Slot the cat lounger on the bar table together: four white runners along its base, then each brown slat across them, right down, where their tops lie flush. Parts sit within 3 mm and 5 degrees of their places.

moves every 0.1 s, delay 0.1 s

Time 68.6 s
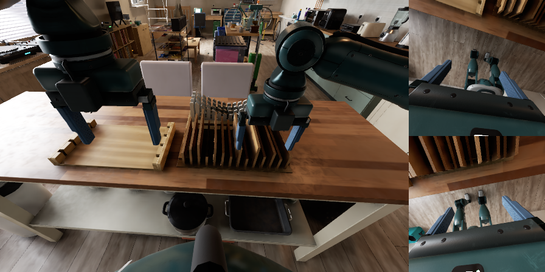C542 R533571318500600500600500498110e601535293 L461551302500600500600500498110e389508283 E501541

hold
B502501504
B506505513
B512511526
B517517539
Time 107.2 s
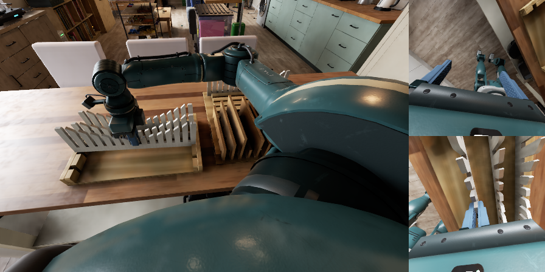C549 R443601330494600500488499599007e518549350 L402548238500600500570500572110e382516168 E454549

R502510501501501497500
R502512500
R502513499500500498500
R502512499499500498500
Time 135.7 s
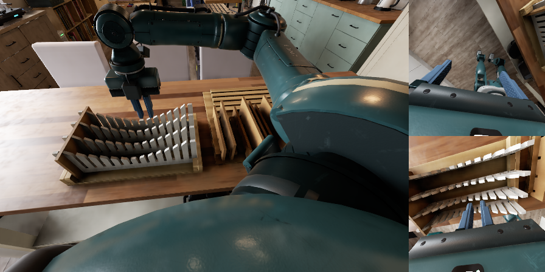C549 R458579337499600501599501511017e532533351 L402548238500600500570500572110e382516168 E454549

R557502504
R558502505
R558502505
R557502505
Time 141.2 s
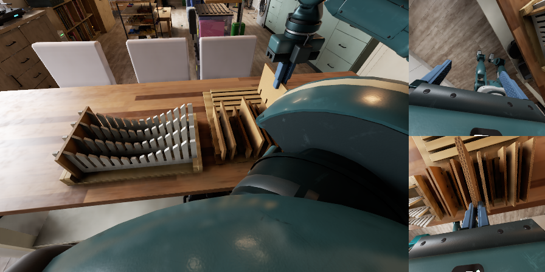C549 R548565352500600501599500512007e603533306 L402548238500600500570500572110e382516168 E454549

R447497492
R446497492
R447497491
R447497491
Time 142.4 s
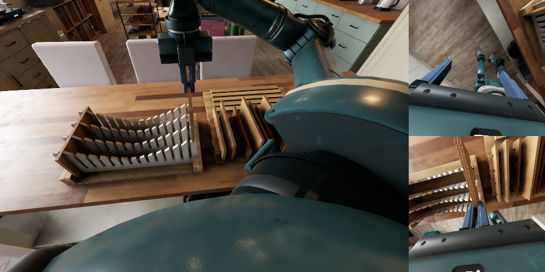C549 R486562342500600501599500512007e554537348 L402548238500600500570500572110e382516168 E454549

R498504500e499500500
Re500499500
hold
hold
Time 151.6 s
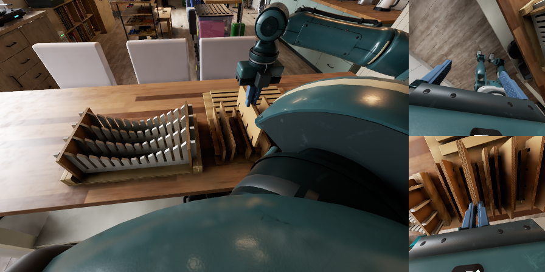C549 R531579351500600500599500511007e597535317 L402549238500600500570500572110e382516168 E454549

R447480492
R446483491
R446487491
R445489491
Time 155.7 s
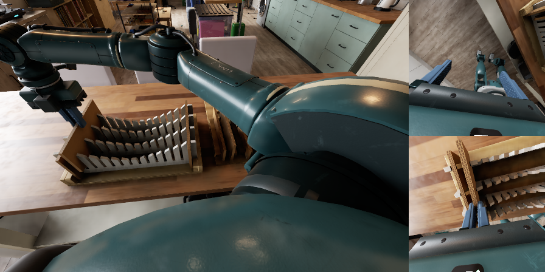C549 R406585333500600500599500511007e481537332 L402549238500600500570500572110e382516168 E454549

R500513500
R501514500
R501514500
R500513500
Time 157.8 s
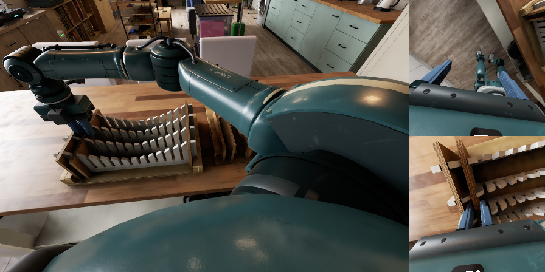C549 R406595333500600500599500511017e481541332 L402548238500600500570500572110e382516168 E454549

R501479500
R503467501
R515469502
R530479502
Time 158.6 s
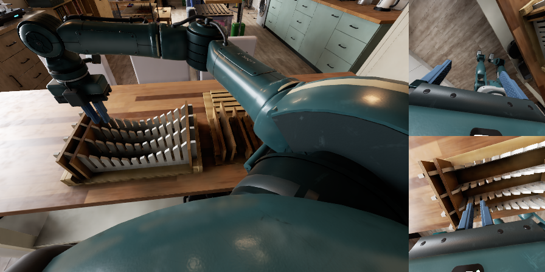C549 R426582335499600501599501511017e497536343 L402549238500600500570500572110e382517168 E454549

R555503504
R555502504
R555503504
R554502504
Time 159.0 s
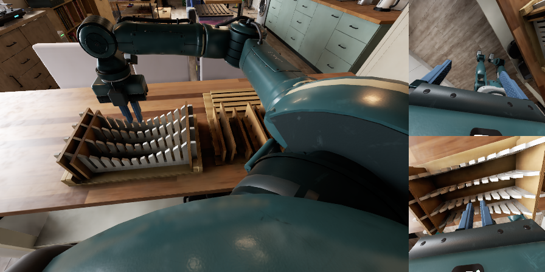C549 R449583336499600501599501511017e519537350 L402549238500600500570500572110e382517168 E454549

R555502504
R555502504
R555502504
R554502505
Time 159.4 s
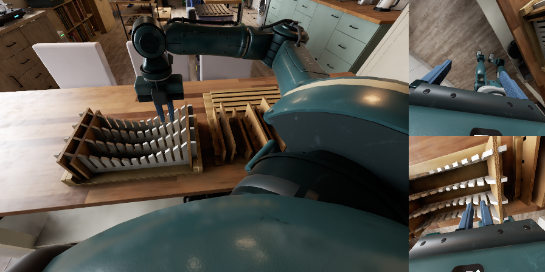C549 R472583338499600501599501511017e543539351 L402549238500600500570500572110e382517168 E454549

R555502505
R555502504
R554502504
R554502505
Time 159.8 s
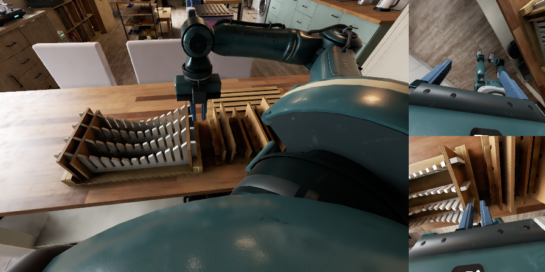C549 R498584340500600500599500511017e573539340 L402549238500600500570500572110e382517168 E454549

R554502505e550501462
R554502504e547502459
R554501504e542503456
R554501505e538502453
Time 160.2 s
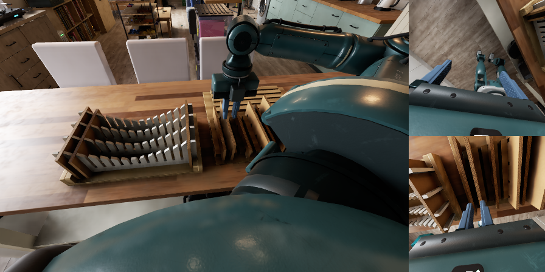C549 R518584342500600500599500511017e589538327 L402548238500600500570500572110e382516168 E454549

R554502505e532503450
R554502505e526504450
R552501504e521503454
R549501504e514502460
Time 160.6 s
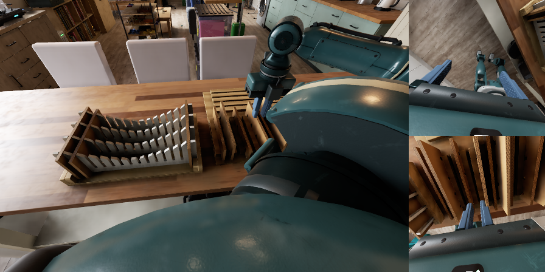C549 R544585344499600500599501511017e605540301 L402548238500600500570500572110e382516168 E454549

R541501503e511502466
R532502503e507501475
R521504502e504501484
R509507501
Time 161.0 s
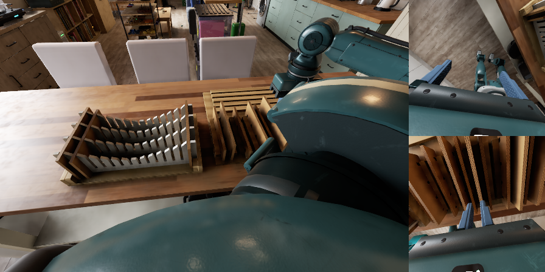C549 R558586345499600500599501511017e608541291 L402549238500600500570500572110e382516168 E454549

R503505501
hold
R500500500
hold
hold
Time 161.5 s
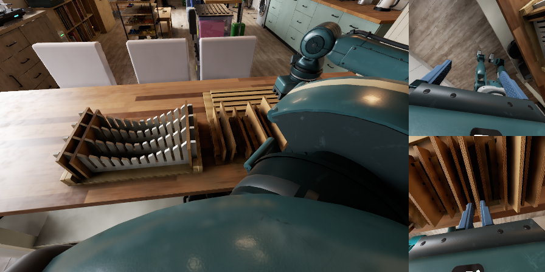C549 R559588345500600500599500511017e609541289 L402549238500600500570500572110e382516168 E454549

R499503504
R498506509
R498510515
R498513519
R498515517
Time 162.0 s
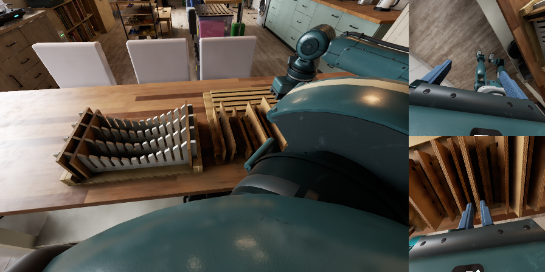C549 R559590348500600500599500511017e608541292 L402549238500600500570500572110e382516168 E454549

R499515511
R499512506
R499508504
R500504502
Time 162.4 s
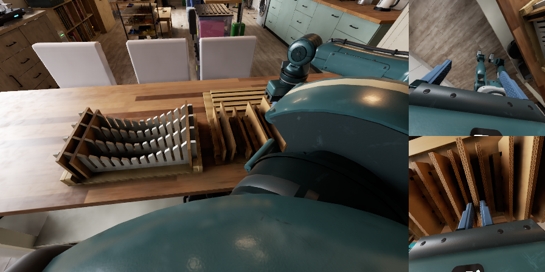C549 R558596354500600500599500511017e607540297 L402549238500600500570500572110e382516168 E454549

hold
hold
R500500500501500500483
hold
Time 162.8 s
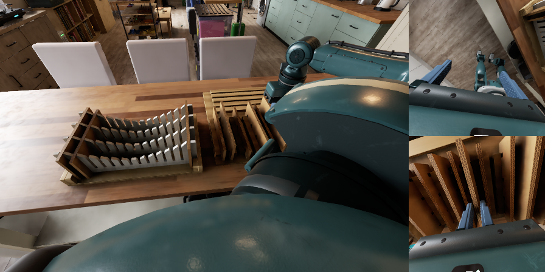C549 R558597354500600500599500511014e607540297 L402549238500600500570500572110e382516168 E454549

hold
hold
hold
hold
R500493500
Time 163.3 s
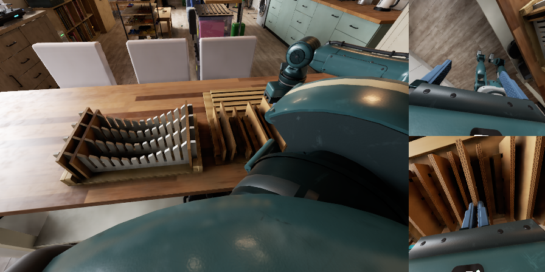C549 R558597354500600501599500511007e607540297 L402549238500600500570500572110e382516168 E454549

R500484500e500504500
R499472500
R497463500
R488462498
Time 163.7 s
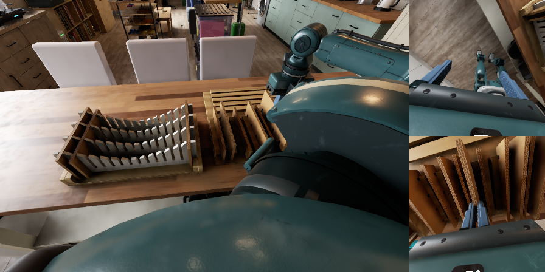C549 R558588354500600501599500511007e607541297 L402548238500600500570500572110e382516168 E454549

R478468496
R464476494e489491527 Le500500501
R453483493
R447488491
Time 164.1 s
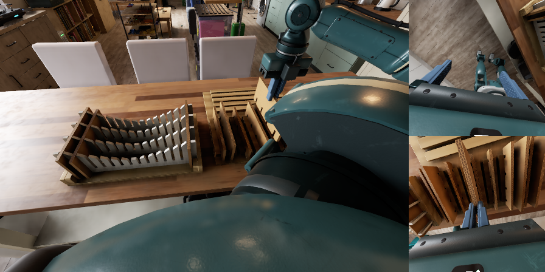C549 R546576352500600501599500511007e604538304 L402548238500600500570500572110e382516168 E454549

R445491491
R445491491
R445491491
R445491490
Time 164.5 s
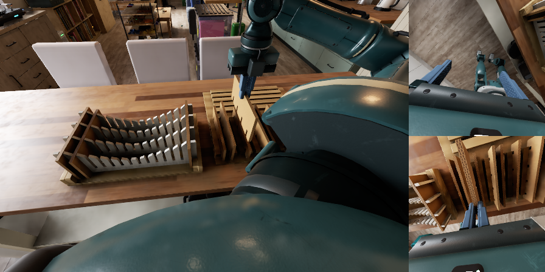C549 R523571349500600501599499511007e593537323 L402548238500600500570500572110e382516168 E454549

R445492491
R445491491e450498535
R445491491e448496531
R448492492e448495525
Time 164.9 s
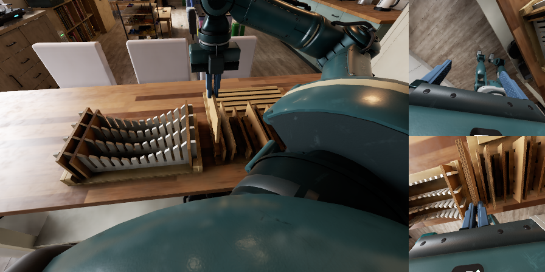C549 R500568345501600501599499511007e573538340 L402549238500600500570500572110e382517168 E454549

R451495492e452496519
R459498493e460497513
R468500494e468497508
R482504497
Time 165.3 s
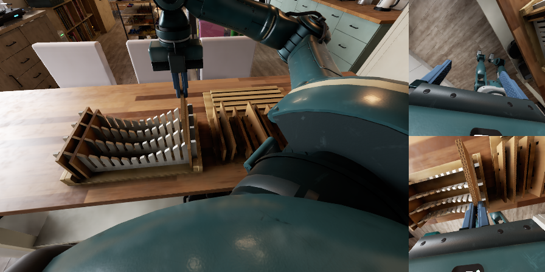C549 R480565342501600501599499511007e552535349 L402548238500600500570500572110e382517168 E454549

R493507499
R499505500
R500502500
hold
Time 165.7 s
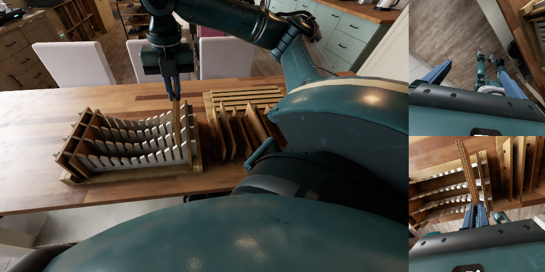C549 R477567341500600501599500511007e548535350 L402548238500600500570500572110e382516168 E454549

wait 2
R501506499
R501512499500500501500
R500514499
R500514499
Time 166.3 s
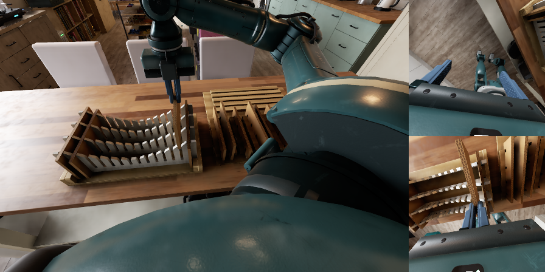C549 R477570341500600501599500511007e549536350 L402548238500600500570500572110e382516168 E454549

R500514499
R500514500
R500514500
R500513500
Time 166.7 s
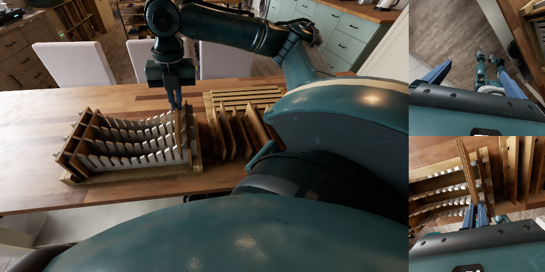C549 R477576341499600501599500511007e550539350 L402548238500600500570500572110e382516168 E454549

R501514500
R500514500
R500514500
R500513500
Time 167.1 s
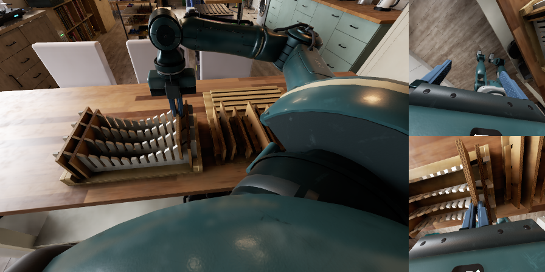C549 R477582341499600501599501511007e551541349 L402548238500600500570500572110e382516168 E454549

R500513500
R500513500
R500514500
R501514499
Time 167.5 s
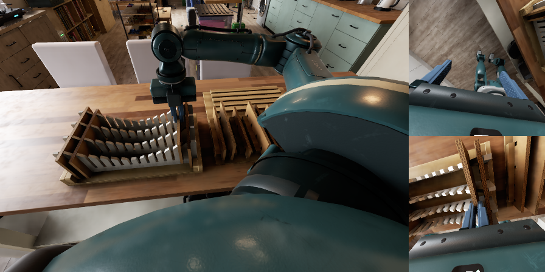C549 R477587341499600501599501511007e551543349 L402548238500600500570500572110e382516168 E454549

R501513499
R500513500
R500512500
R500510500
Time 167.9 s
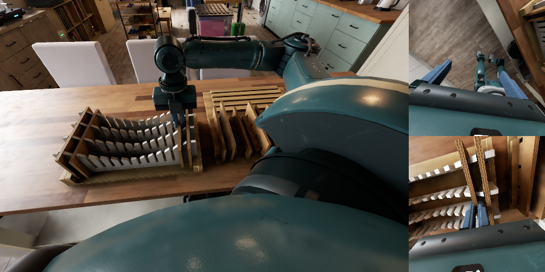C549 R477593341499600501599501511007e552545349 L402548238500600500570500572110e382516168 E454549

R501505500
hold
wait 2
R500500500
hold
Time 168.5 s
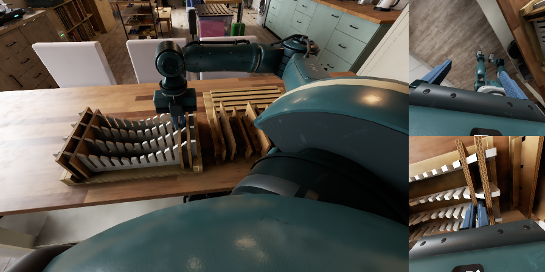C549 R477595341499600501599501511007e552545349 L402548238500600500570500572110e382516168 E454549

hold
hold
R500500500500500500510
hold
hold
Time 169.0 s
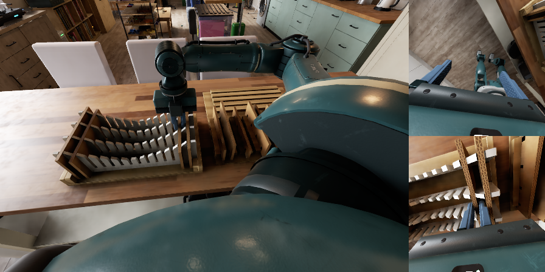C549 R477595341499600501599501511017e552545349 L402548238500600500570500572110e382516168 E454549

hold
R500499500
R500496500
R500488500
R500476500
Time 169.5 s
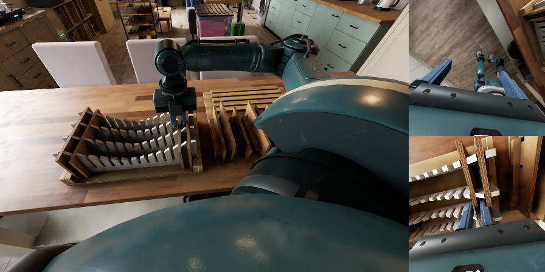C549 R477594341499600501599500511017e552545349 L402548238500600500570500572110e382516168 E454549

R504469500
R513472500
R525482500
R538496499
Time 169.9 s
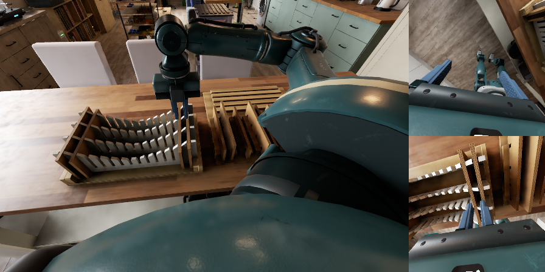C549 R483582341499600501599501511017e556541348 L402548238500600500570500572110e382516168 E454549

R546506499
R549510499499500499500
R548510499
R544509498
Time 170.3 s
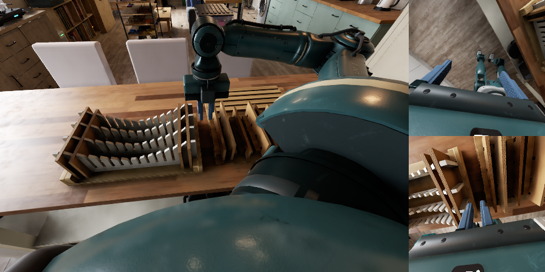C549 R500585340500600500599500511017e572540341 L402548238500600500570500572110e382516168 E454549

R539509498
R531508499
R521507500
R512507500
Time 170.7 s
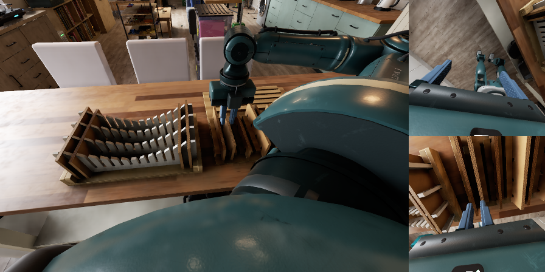C549 R515588340500600500599500511017e588537328 L402548238500600500570500572110e382516168 E454549

R505506500
R501504500
hold
hold
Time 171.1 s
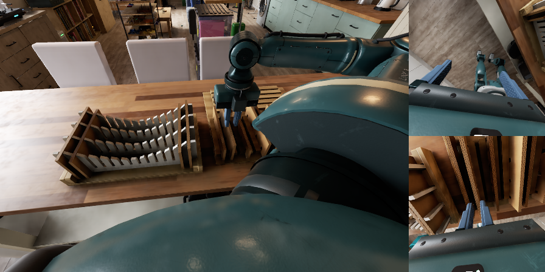C549 R517591339500600500599500511017e591537325 L402548238500600500570500572110e382516168 E454549

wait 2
R500502505
R499505511
R498509517500499500500
R498511521
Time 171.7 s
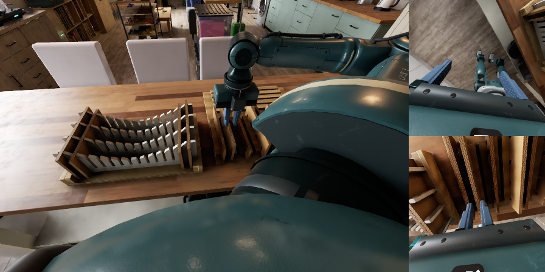C549 R517591342500600500599500511017e591537326 L402548238500600500570500572110e382516168 E454549

R499514518
R499516513
R499513507
R499508504
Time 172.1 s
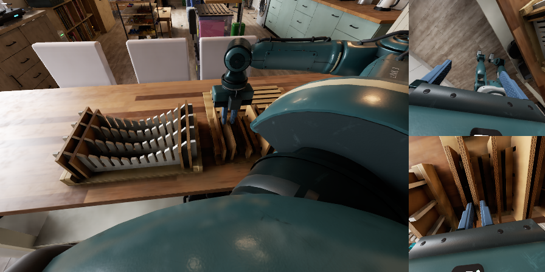C549 R517597349500600500599500512017e588538328 L402548238500600500570500572110e382516168 E454549

R500504501
hold
hold
hold
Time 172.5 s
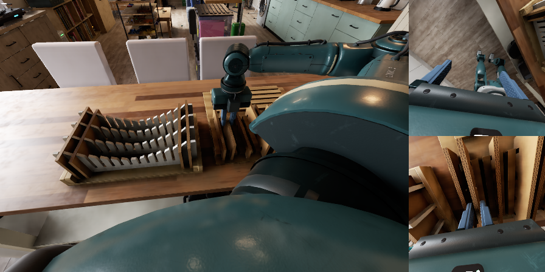C549 R516600350500600500599500512017e588538328 L402548238500600500570500572110e382516168 E454549

R500500500500500500483
hold
hold
hold
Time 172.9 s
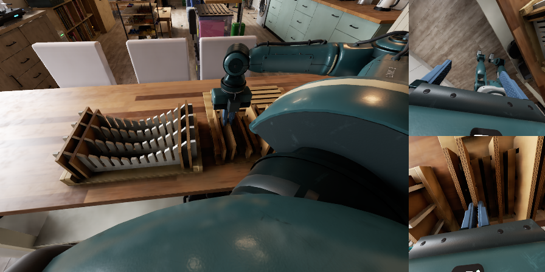C549 R516600350500600500599500512007e588538328 L402548238500600500570500572110e382516168 E454549

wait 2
R500493500
R500485501
R499472501
R497461500
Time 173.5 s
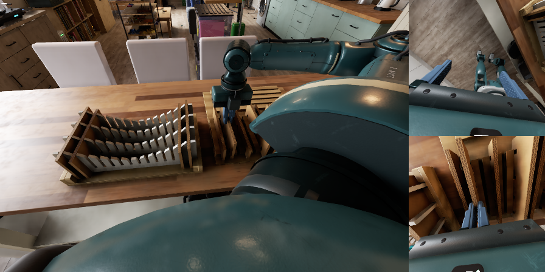C549 R516596350500600500599500512007e588538328 L402548238500600500570500572110e382516168 E454549

R487457498
R475460496
R463465494
R455472493e455500532 Le500500499
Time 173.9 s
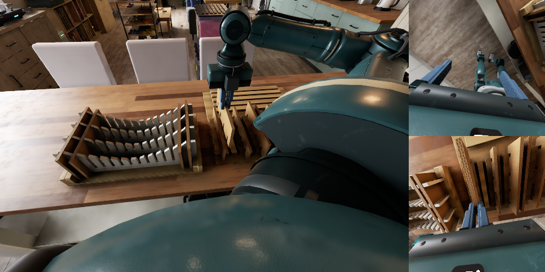C549 R511579349500600500599500512007e583538333 L402548238500600500570500572110e382516168 E454549

R450478492
R448483491
R447492490
R446497491
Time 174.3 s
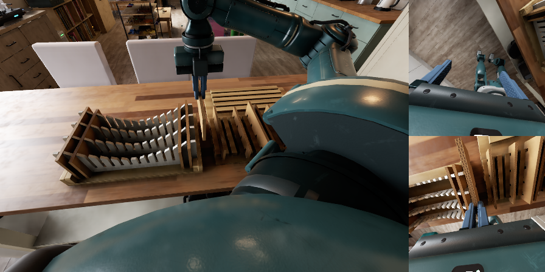C549 R491569346500600500599500512007e562538346 L402548238500600500570500572110e382516168 E454549

R446501491e448493511
R445502491e450490507
R445503491e449492503
R446504491e448495499
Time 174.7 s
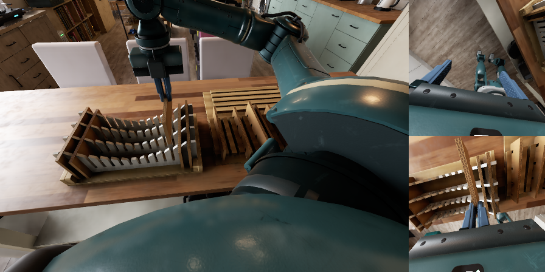C549 R467569342501600500599499512007e538536351 L402549238500600500570500572110e382516168 E454549

R445503491
R445502491
R446503491
R446504492
